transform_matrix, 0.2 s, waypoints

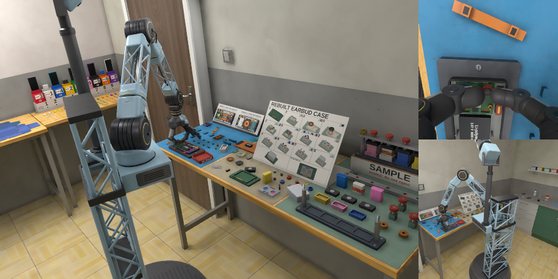R 410 483 27, 0 0 -100, 97 23 0, 6, tips 0 -17 158, 30 115 165, 0 13 160, -30 116 164. Camera -138 -1312 851, 34 85 -41, 90 -42 -12
matrix: -0.233 0.973 -0.004 0.410 0.973 0.233 0.005 0.483 0.005 -0.003 -1.000 0.027; gripper: 0.006; thumb: 0.000 -0.017 0.158; index: 0.030 0.115 0.165; middle: 0.000 0.013 0.160; ring: -0.030 0.116 0.164

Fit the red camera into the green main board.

matrix: -0.234 0.972 0.000 0.410 0.972 0.234 -0.006 0.482 -0.006 -0.001 -1.000 0.027; gripper: 0.010; thumb: 0.000 -0.019 0.158; index: 0.030 0.117 0.164; middle: 0.000 0.015 0.160
